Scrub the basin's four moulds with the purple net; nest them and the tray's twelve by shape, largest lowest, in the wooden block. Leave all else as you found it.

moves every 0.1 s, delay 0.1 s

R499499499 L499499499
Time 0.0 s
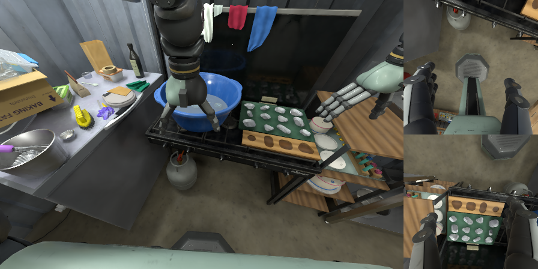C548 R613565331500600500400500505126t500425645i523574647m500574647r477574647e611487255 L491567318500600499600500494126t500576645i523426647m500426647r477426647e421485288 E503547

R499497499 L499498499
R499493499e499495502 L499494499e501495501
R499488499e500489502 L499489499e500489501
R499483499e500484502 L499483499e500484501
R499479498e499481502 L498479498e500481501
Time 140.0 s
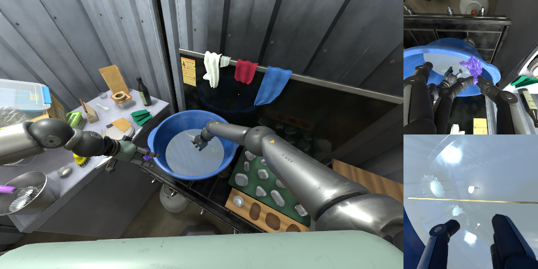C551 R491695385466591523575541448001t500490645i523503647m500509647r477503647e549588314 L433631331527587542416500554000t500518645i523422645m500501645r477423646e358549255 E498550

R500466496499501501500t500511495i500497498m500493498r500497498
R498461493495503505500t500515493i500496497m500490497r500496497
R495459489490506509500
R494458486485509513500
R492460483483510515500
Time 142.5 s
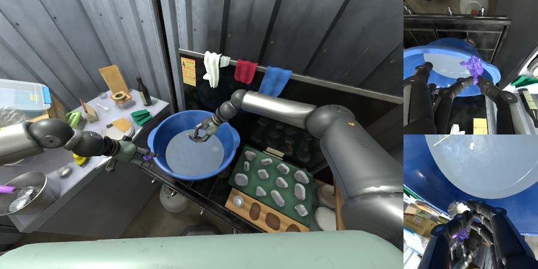C551 R495643362438578494558541430000t500493644i523500645m500509647r477501646e590568315 L433631331527587542416500554000t500518645i523422645m500501645r477423646e357549255 E498550

R538496467512490492500e536484483
R538497467512490492500
R538497467512490491500
R537497468512490491500
R537497469511490492500
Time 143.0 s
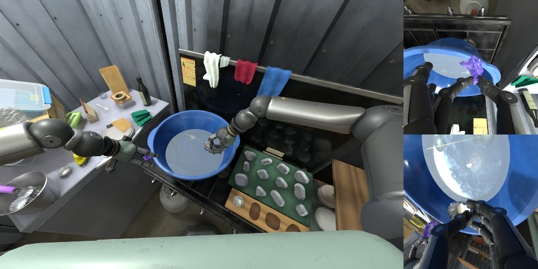C551 R516641345452588503576544452000t500493644i523500645m500509647r477501646e611560306 L433631331527587542416500554000t500518645i523422645m500501645r477423646e357549255 E498550

R536497470511491493500
R530497474509492494500
R522498480507494495500
R511499490
R503499497501499499500
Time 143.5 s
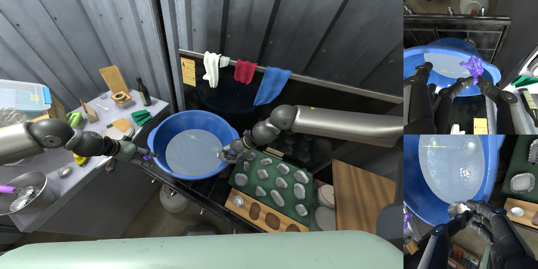C551 R532641332461591513587541471000t500493644i523500645m500509647r477501646e625557293 L433631331527587542416500554000t500518645i523422645m500501645r477423646e357549256 E498550

hold
hold
hold
hold
B500500497
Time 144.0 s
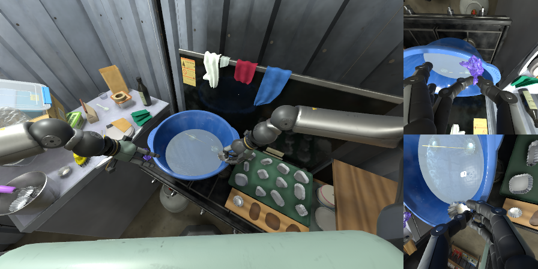C551 R532640332461591513587541472000t500493644i523500645m500509647r477501646e625557293 L433631331527587542416500554000t500518645i523422645m500501645r477423646e357549255 E498550

B500500489
B500500477
R501500499 B500500465
B501500454
B501500444
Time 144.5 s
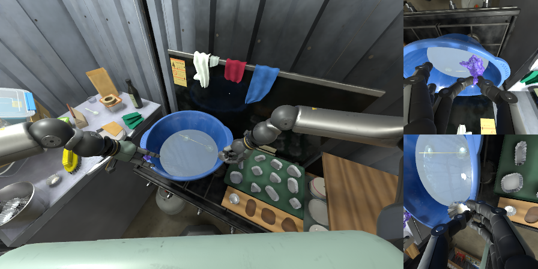C551 R532640332461591513587541471000t500493644i523500645m500509647r477501646e625557293 L433631331527587542416500554000t500518645i523422645m500501645r477423646e357549255 E498550

B500500437
B500501430
B501501426
B501500422
B500500422
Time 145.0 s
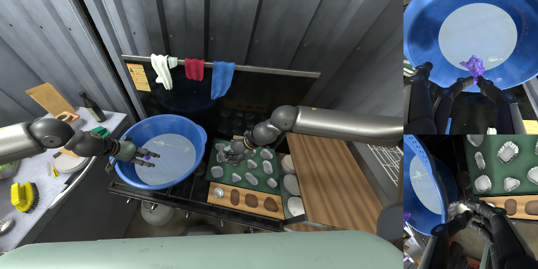C551 R532640332461591513587541471000t500493644i523500645m500509647r477501646e625557293 L433631331527587542416500554000t500518645i523422645m500501645r477423646e357549255 E498550

B500500424
B501500427
B501500434
B500501440
B500501449
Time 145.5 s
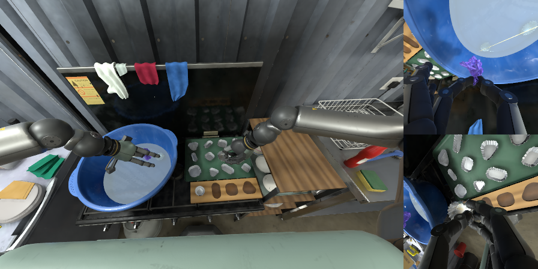C551 R532641332461591513587541471000t500493644i523500645m500509647r477501646e623557295 L433631331527587542416500554000t500518645i523422645m500501645r477423646e356549252 E498550

B500500459
B501500471
B500500483
hold
hold
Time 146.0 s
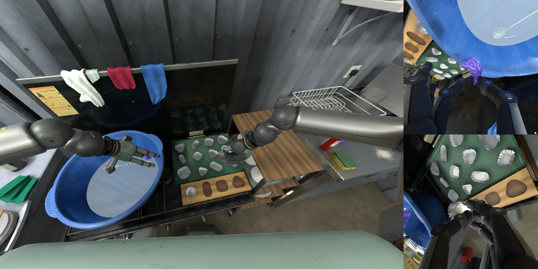C551 R532641332461591513587541471000t500493644i523500645m500509647r477501646e624557293 L433631331527587542416500554000t500518645i523422645m500501645r477423646e357549255 E498550

hold
hold
hold
hold
hold
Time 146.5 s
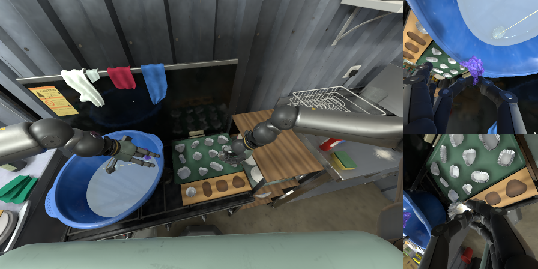C551 R532641332461591513587541471000t500493644i523500645m500509647r477501646e625557293 L433631331527587542416500554000t500518645i523422645m500501645r477423646e357549255 E498550

R499501498500499500500 L502499499
R495508495500496500500 L511500499
R490517491500491500500 L522502500
R484527488500486500500 L536503502
R479535485500482500500 L545504503
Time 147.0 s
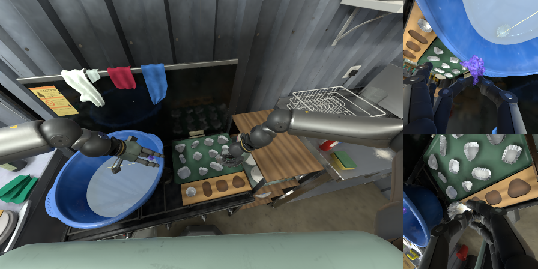C551 R527648329460591508590541483000t500493644i523500645m500509647r477501646e622561296 L442632332527587542416500554000t500518645i523422645m500501645r477423646e361548265 E498550

R477538483500480500500 L549505502e528495554
R476540481500479500500 L551505500e534495555
R477541481501480500500 L550509497e538499552
R481542482501482501500 L547514492e539505545
R489543484500489501500 L537522483501499500500e534513537
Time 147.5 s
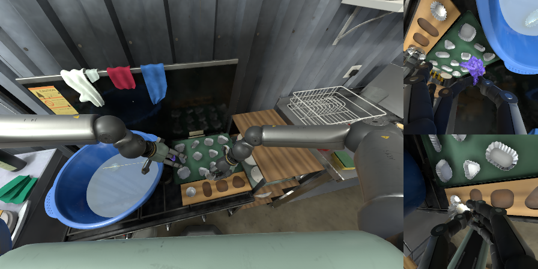C551 R515670319460591493590541517000t500493644i523500645m500509647r477501646e608572305 L468637331527587541416500554000t500518645i523422645m500501645r477423646e379547293 E498550

R496542487 L525530474501497500500e527521526
R500535490 L512535467500497500500e515529513
R501524493 L501536464500497500500e504532502
R501512496 L496535464501497499500e497532493
L495533466501497500500e495533491
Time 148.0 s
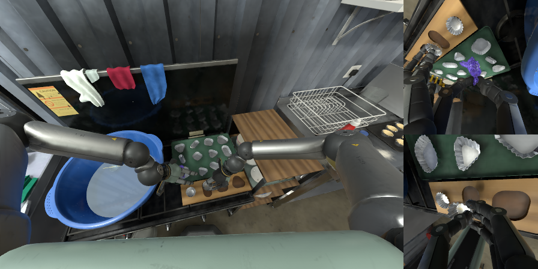C551 R514687315460591491589541519000t500493644i523500645m500509647r477501646e604582304 L474656315525587544413500549000t500518645i523422645m500501645r477423646e386562299 E498550

L496527473500498500500e493528489
L497520480500499500500
R500499499 L498510490
L500503495
hold
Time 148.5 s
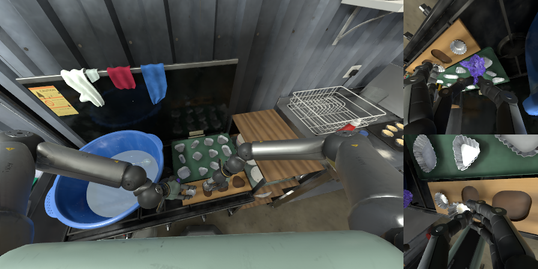C551 R514686315460591492589541519000t500493644i523500645m500509647r477501646e605582304 L472665306523586544412499547000t500518645i523422645m500501645r477423646e384571295 E498550

hold
hold
hold
hold
R499499500
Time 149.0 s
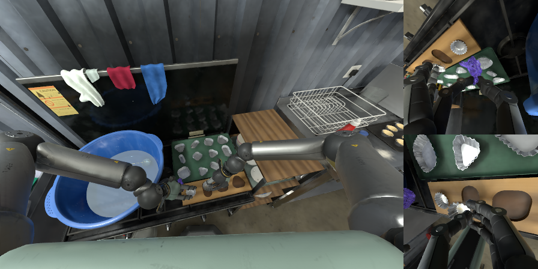C551 R514686315460591491589541519000t500493644i523500645m500509647r477501646e604582304 L473665306523587544412500547000t500518645i523422645m500501645r477423646e384571295 E498550

hold
hold
hold
hold
hold
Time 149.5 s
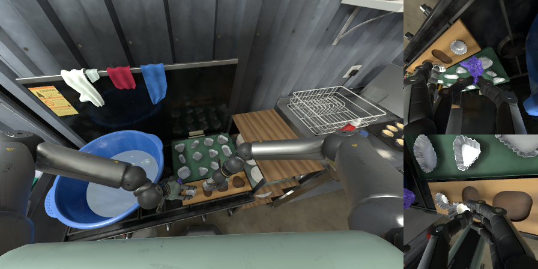C551 R513686315460591491589541519000t500493644i523500645m500509647r477501646e604582304 L473665306523587544412500547000t500518645i523422645m500501645r477423646e384571295 E498550

R501506500
R502513501
R502516501
R501515501
R501513500
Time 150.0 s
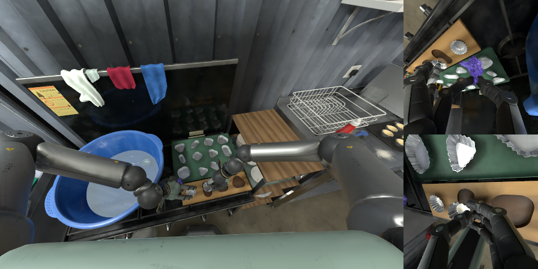C551 R514693316460591491589541519000t500493644i523500645m500509647r477501646e602585304 L473665306523587544412500547000t500518645i523422645m500501645r477423646e384571295 E498550

R501510499t500509496i500498499m500492497r500497498
R501506499t500503499i500499500m500497499r500499500
Rt500499500i500501500m500501500r500501500
hold
Ri500502500r500501500
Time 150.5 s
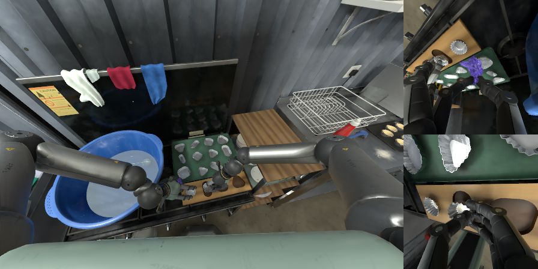C551 R514695316460591492589541519000t500491645i523501645m500509647r477502646e602586304 L473665306523586544412500547000t500518645i523422645m500501645r477423646e384571295 E498550

Rt500500499m500503500r500501500
Rt500498499i500504500m500505501r500503500
Rt500493499i500509500m500509500r500509500
Rt500488500i500513501m500514501r500513501
Rt500490500i500511501m500514501
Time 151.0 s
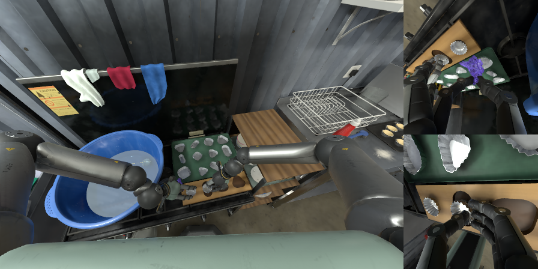C551 R514696316460591492589541519006t500487644i523507645m500511645r477508646e602586303 L473665306523587544412500547000t500518645i523422645m500501645r477423646e384571295 E498550

Rt500496500i500507501m500514501
R501501499i500505501m500512502r500506501
R502500499t500501500i500505501m500511502r500506501
R505494500m500510503r500506501
R508487501500500499500t500497501i500508502m500513503r500509501
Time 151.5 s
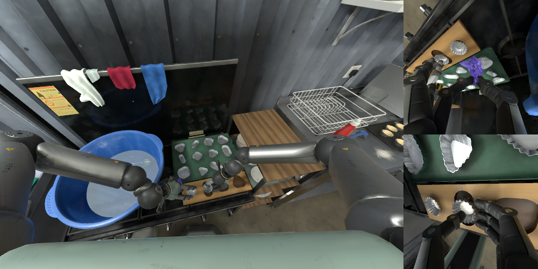C551 R515694316460591491589541519023t500481644i523517646m500522646r477517646e603586303 L473665306524587544412500547000t500518645i523422645m500501645r477423646e384571295 E498550

R510483502501500497500t500494500i500508500m500514501r500508500
R512483502502500495500t500490500i500509500m500505500r500508500 L500499499
R512486503502500491500t500489500i500509500m500503499r500508500
R513489504502500487500t500488500i500510500m500503499r500510500e487485514
R514491505503500485500t500488500i500511500m500507500r500511500
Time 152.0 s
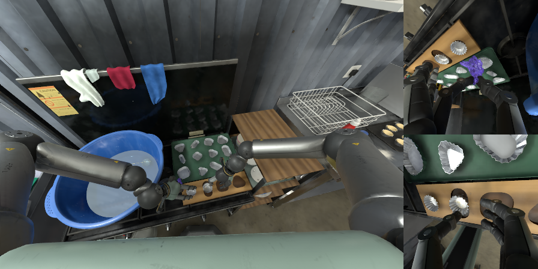C551 R521687318472596494594528520046t500470645i523530647m500533647r477530647e603579306 L472665306523586544412500547000t500518645i523422645m500501645r477423646e384571295 E498550

R514492505503500485500t500487500i500512500m500510500r500511500 L501500499
R514492504503500485500t500487500i500512500m500511500r500511500 L510503498
R514492504503500486500t500487500i500512500m500511500r500512500 L521506498
R515493505503499486500t500489500i500510500m500510500r500511500 L533510497e540519523
R515493505503499485500m500506500 L542513497e551525525
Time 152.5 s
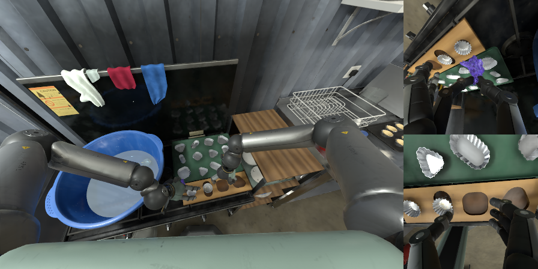C551 R529684321496600499598504521075t500454645i523546647m500547647r477545647e596574312 L479667306523587544412500547000t500518645i523422645m500501645r477423646e389574298 E498550

R514493505503500485500 L545514497r500499499e553529519
R512493504503500487500 L544514496e549530511
R507495501502500492500 L536511495e540524506
Rt500499500 L526508496e528516503
R501499499 L514503498
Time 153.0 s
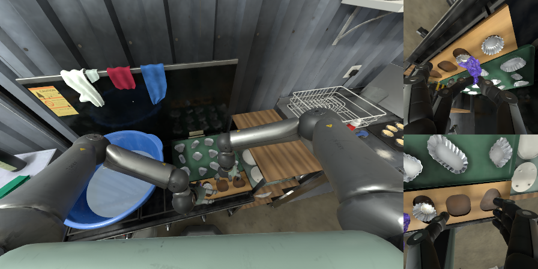C551 R535681323517599504596483521084t500449645i523550647m500551647r477550647e585571317 L500674304523587544412500547000t500518645i523422645m500501645r477422645e415589306 E498550

hold
hold
hold
hold
hold
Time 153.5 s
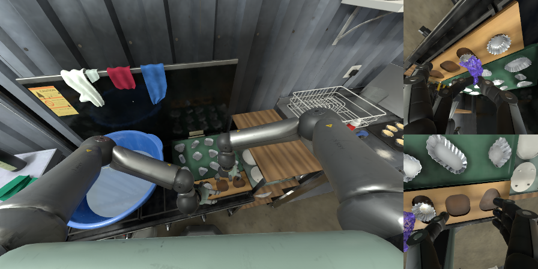C551 R535681323517599504596483521085t500448645i523550647m500551647r477550647e585571317 L502675304523587544412500547000t500518645i523422645m500501645r477422645e418591306 E498550

hold
hold
hold
hold
hold
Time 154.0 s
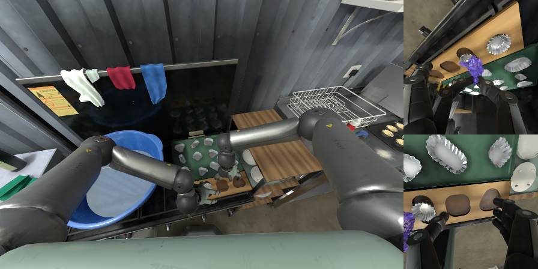C551 R535681323517599504596483521085t500448645i523550647m500551647r477550647e585571317 L502675304523587544412500547000t500518645i523422645m500501645r477422645e418591306 E498550

L507500506
L513502514
L515505517
L513508514
L508513507
